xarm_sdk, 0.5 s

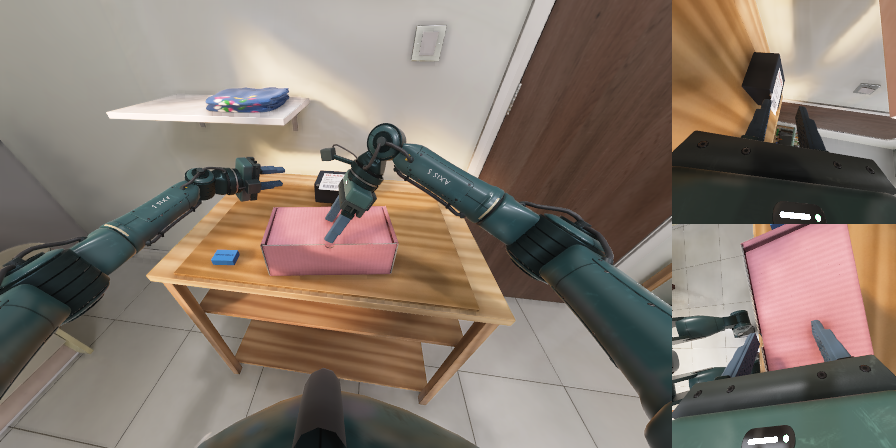R 507 -12 132, -8 51 -86, 99 -3 -11, 74. L 732 136 144, 60 -76 -23, -1 -30 96, 35. Base. Head -3 39. Camera 115 -4 452, 78 -4 -63, -5 -100 0
right.set_servo_cartesian([506.7, -12.4, 132.0, -172.9, -30.2, 84.7])
right.set_gripper_position(569)
left.set_servo_cartesian([732.0, 135.7, 143.6, 103.5, -10.7, 35.8])
left.set_gripper_position(273)
base.move(0.0, 0.0, 0.0)
head.move(-2.8, 38.7)

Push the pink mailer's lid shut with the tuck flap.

right.set_servo_cartesian([506.7, -12.5, 131.6, -172.7, -30.3, 84.6])
right.set_gripper_position(568)
left.set_servo_cartesian([732.2, 135.7, 143.0, 103.6, -10.6, 35.8])
base.move(0.0, 0.2, 0.0)
